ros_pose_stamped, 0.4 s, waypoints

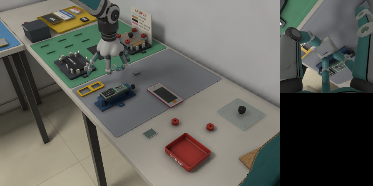R 531 459 76, -2 6 -100, 30 -95 -7, 37, tips 0 -32 135, 89 -29 145, 15 18 133, -16 18 133, -89 -29 145. Camera 464 -504 706, 14 77 -62, 98 -21 -3
pose: {position: {x: 0.5311, y: 0.4588, z: 0.0760}, orientation: {x: -0.988, y: -0.151, z: 0.005, w: 0.033}}
gripper: {position: 0.0373}
thumb: {thumb_x: 0.0000, thumb_y: -0.0323, thumb_z: 0.1348}
index: {index_x: 0.0892, index_y: -0.0292, index_z: 0.1448}
middle: {middle_x: 0.0155, middle_y: 0.0179, middle_z: 0.1326}
ring: {ring_x: -0.0160, ring_y: 0.0180, ring_z: 0.1328}
little: {little_x: -0.0890, little_y: -0.0290, little_z: 0.1450}

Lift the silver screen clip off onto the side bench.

pose: {position: {x: 0.5265, y: 0.4916, z: 0.0199}, orientation: {x: -0.987, y: -0.129, z: 0.011, w: 0.094}}
gripper: {position: 0.0217}
thumb: {thumb_x: 0.0000, thumb_y: -0.0162, thumb_z: 0.1253}
index: {index_x: 0.0893, index_y: -0.0291, index_z: 0.1447}
middle: {middle_x: 0.0173, middle_y: 0.0078, middle_z: 0.1279}
ring: {ring_x: -0.0179, ring_y: 0.0088, ring_z: 0.1290}
little: {little_x: -0.0894, little_y: -0.0289, little_z: 0.1455}
